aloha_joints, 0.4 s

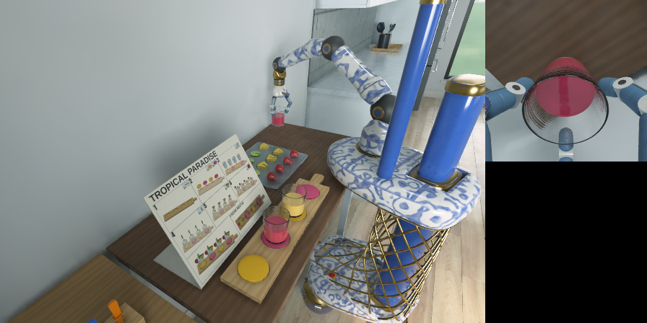R joints 3 50 6 66 -5 63 -43, 653 -1 128, 1 -1 -100, 70 72 0, 75, tips 0 -46 147, 40 23 147, -39 22 147. Torso joints 592. Base. Camera -421 1006 691, 70 -49 -52, -59 -81 -4
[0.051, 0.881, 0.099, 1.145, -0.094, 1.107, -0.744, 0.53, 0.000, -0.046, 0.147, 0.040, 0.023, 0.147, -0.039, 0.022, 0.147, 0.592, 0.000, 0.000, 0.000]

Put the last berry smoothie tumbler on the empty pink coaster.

[0.005, 0.633, 0.144, 1.547, -0.113, 0.964, -0.770, 0.42, 0.000, -0.030, 0.144, 0.019, 0.011, 0.142, -0.019, 0.011, 0.142, 0.592, 0.000, 0.000, 0.000]
